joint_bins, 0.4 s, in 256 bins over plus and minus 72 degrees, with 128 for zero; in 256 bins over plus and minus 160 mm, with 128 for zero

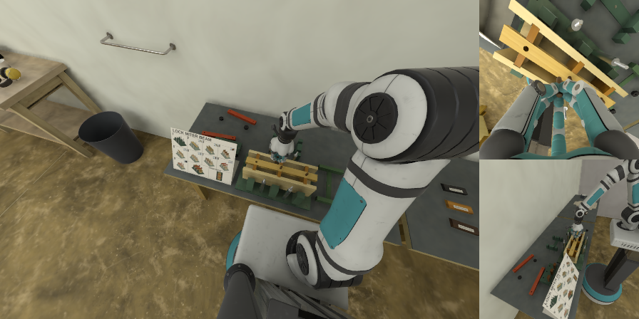R joints -20 18 125 0 37 129, 457 144 262, 0 0 -100, -32 -95 0, 5, tips 0 -9 146, 10 -3 146, 7 9 147, -7 8 146, -9 -3 146. Torso joints 820. Base. Camera 4 204 950, 48 15 -86, 29 -96 0

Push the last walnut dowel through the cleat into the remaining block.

128 128 128 128 128 128 58 128 128 128 128 128 128 128 128 128 128 128 128 128 128 128 128 125 121 128
